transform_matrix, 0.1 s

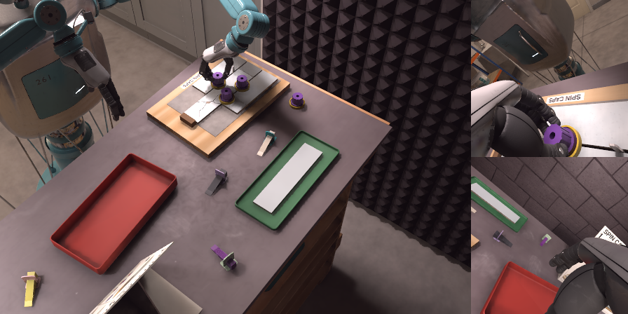R 508 -27 250, 0 0 -100, 100 0 0, 96, tips 15 -12 123, 21 106 124, 4 106 125. L 483 343 65, 0 1 -100, 69 72 0, 21, tips 15 -29 124, 24 -65 125, 6 -64 125. Base. Camera 1371 -375 1130, -47 40 -79, 69 73 -3
right matrix: 0.000 1.000 0.000 0.508 1.000 0.000 0.001 -0.027 0.001 0.000 -1.000 0.250; gripper: 0.096; thumb: 0.015 -0.012 0.123; index: 0.021 0.106 0.124; middle: 0.004 0.106 0.125
left matrix: -0.724 0.690 -0.004 0.483 0.690 0.724 0.007 0.343 0.008 0.002 -1.000 0.065; gripper: 0.021; thumb: 0.015 -0.029 0.124; index: 0.024 -0.065 0.125; middle: 0.006 -0.064 0.125
base: 0.000 0.000 0.000

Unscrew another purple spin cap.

right matrix: 0.000 1.000 0.000 0.509 1.000 0.000 0.000 -0.027 0.000 0.000 -1.000 0.250
left matrix: -0.954 0.299 -0.001 0.483 0.299 0.954 0.005 0.342 0.002 0.005 -1.000 0.065; gripper: 0.005; thumb: 0.016 -0.045 0.119; index: 0.023 -0.057 0.123; middle: 0.006 -0.057 0.122
